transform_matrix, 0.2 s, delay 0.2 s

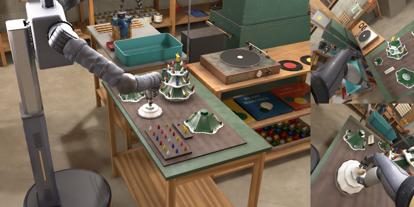R 510 -99 876, 0 -1 -100, 19 98 -1, 30, tips 15 25 124, 24 69 125, 6 70 126, -10 40 66, -21 39 59. L 520 241 1308, 0 0 -100, -100 0 0, 96, tips 15 12 123, 21 -106 124, 4 -106 125, -13 -107 122, -28 -104 102. Base. Camera -143 -1928 2037, 30 80 -52, 94 -35 -1
right matrix: -0.981 0.193 0.000 0.510 0.193 0.981 -0.006 -0.099 -0.001 -0.006 -1.000 0.876; gripper: 0.030; thumb: 0.015 0.025 0.124; index: 0.024 0.069 0.125; middle: 0.006 0.070 0.126; ring: -0.010 0.040 0.066; little: -0.021 0.039 0.059
left matrix: 0.000 -1.000 0.000 0.520 -1.000 0.000 0.000 0.241 0.000 0.000 -1.000 1.308; gripper: 0.096; thumb: 0.015 0.012 0.123; index: 0.021 -0.106 0.124; middle: 0.004 -0.106 0.125; ring: -0.013 -0.107 0.122; little: -0.028 -0.104 0.102
base: 0.000 0.000 0.000

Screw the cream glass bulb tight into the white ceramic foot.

right matrix: -0.841 -0.542 0.005 0.511 -0.542 0.841 -0.006 -0.098 -0.001 -0.007 -1.000 0.877; middle: 0.006 0.070 0.125
left matrix: 0.000 -1.000 -0.001 0.520 -1.000 0.000 0.000 0.241 0.000 0.001 -1.000 1.308
base: 0.000 0.000 0.001
